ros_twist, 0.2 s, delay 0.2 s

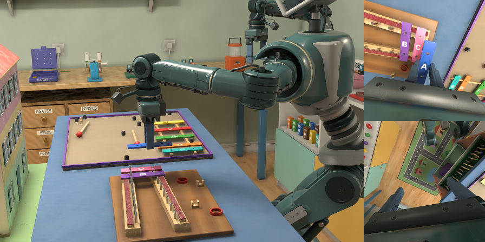R 340 -241 229, 0 0 -100, 0 100 0, 110. L 279 565 106, 1 0 -100, 70 -72 1, 25. Base. Camera -480 1554 505, 53 -80 -26, -84 -55 -2

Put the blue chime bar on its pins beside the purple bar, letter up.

right_twist: {linear: {x: 0.000, y: 0.000, z: 0.000}, angular: {x: 0.00, y: 0.00, z: 0.00}}
right_gripper: {position: 0.110}
left_twist: {linear: {x: -0.085, y: 0.153, z: -0.045}, angular: {x: 0.02, y: -0.04, z: 0.00}}
left_gripper: {position: 0.000}
cmd_vel: {linear: {x: 0.000, y: 0.000}, angular: {z: 0.00}}
